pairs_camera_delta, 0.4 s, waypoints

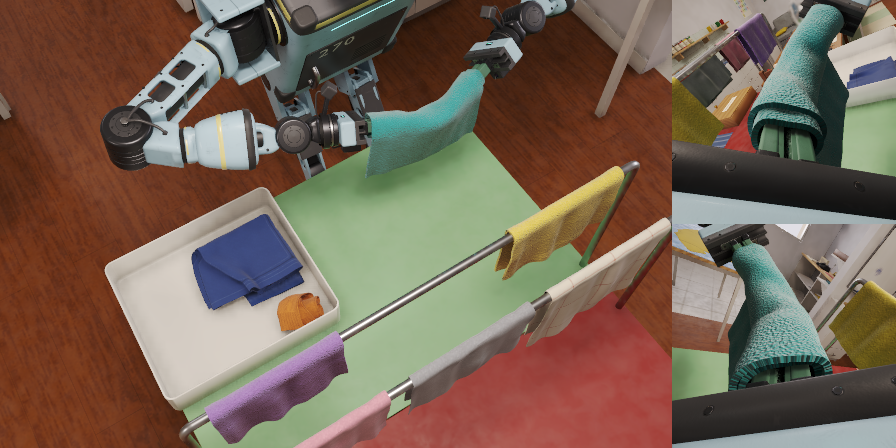R 120 -200 1508, 98 -13 13, 17 31 -94, 4. L 262 -274 1544, -62 74 -27, -50 -11 86, 3. Base. Camera 2372, -4 -49 -87

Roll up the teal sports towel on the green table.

R: position x=-5 y=+15 z=+50 rotation rx=+1.8 ry=-4.2 rz=+1.3 grip=-1 | L: position x=-4 y=+15 z=+50 rotation rx=+4.8 ry=+0.7 rz=+0.4 grip=+1 | base forward=+0 left=+0 turn_left=+0.0
